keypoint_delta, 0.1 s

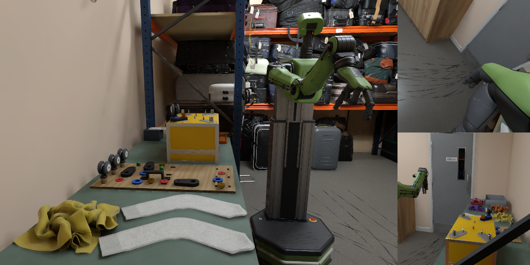R 494 98 795, -12 98 14, 28 17 -95, 96, tips 15 -12 123, 24 106 124, 6 107 125, -10 40 66. Base. Camera 391, 0 20 98, 100 0 0

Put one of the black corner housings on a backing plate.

R500501499500499500500499500t500500500i500500500m500500500r500501499 B556500500
